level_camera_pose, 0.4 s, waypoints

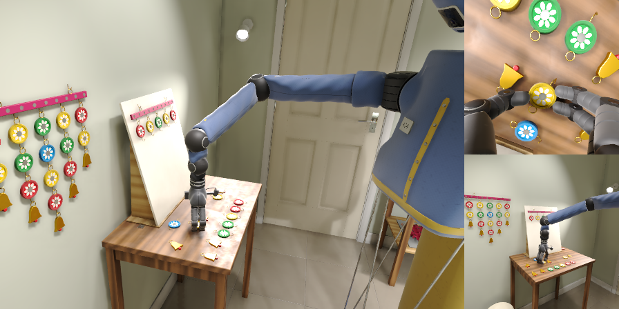R -104 705 1056, 0 100 -1, 18 -1 -98, 39, tips 0 -31 159, 15 31 160, -15 30 160. Base. Camera 720, 2 35 94, 100 -6 0
R474676514500600499518499402039t500500500i500500500m500500500 B500500500

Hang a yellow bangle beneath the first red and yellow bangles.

R467639517473596506521512403024t500511495i500491497m500492497
